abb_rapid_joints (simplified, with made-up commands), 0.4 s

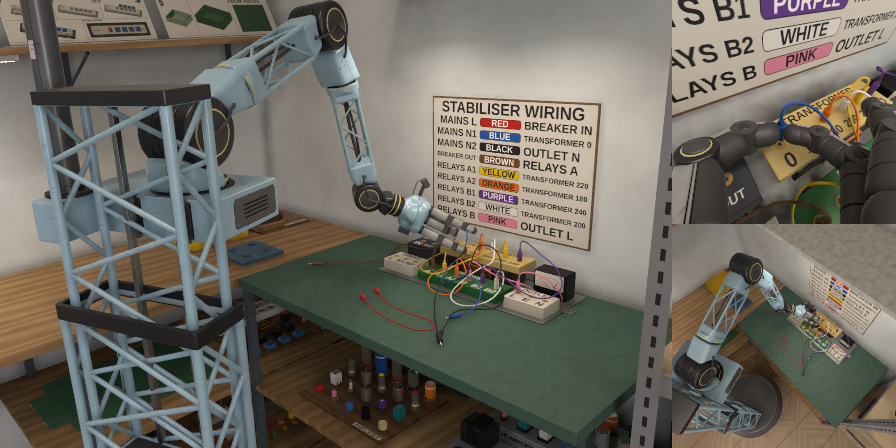R joints 5 64 -6 105 53 -52 83, 791 -306 962, 50 -74 -45, -82 -57 1, 3, tips 0 -16 160, 30 94 177, 0 10 162, -30 94 176. Torso joints 706. Camera -857 -792 1505, 85 45 -29, 45 -89 -5
MoveAbsJ [4.7,63.8,-6.0,104.9,52.5,-52.1,82.7], v10, fine, tool0;
g_MoveTo 2.7;
Set_thumb [0.0,-16.4,160.3];
Set_index [30.3,94.3,176.7];
Set_middle [0.0,9.7,161.7];
Set_ring [-30.3,94.0,176.5];
Set_torso [705.9];

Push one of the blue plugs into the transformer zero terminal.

MoveAbsJ [4.3,65.5,-6.0,104.8,50.6,-56.6,87.0], v20, fine, tool0;
g_MoveTo 0.0;
Set_thumb [0.0,-5.7,153.9];
Set_index [30.3,93.5,176.6];
Set_middle [0.0,-4.5,153.3];
Set_ring [-30.3,94.2,176.3];
